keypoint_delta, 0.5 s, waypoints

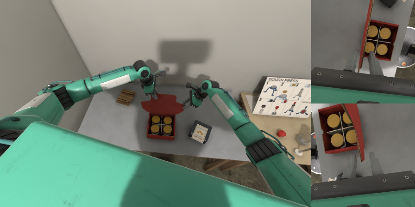R 188 718 476, -48 88 3, 10 3 99, 30. L 1 634 491, 33 94 -2, -9 1 -100, 26. Base. Camera 917, 0 83 56, 100 0 0

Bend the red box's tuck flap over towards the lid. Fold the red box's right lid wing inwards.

R492513500500500503499500494 L500502500501500513499500489 B500500500
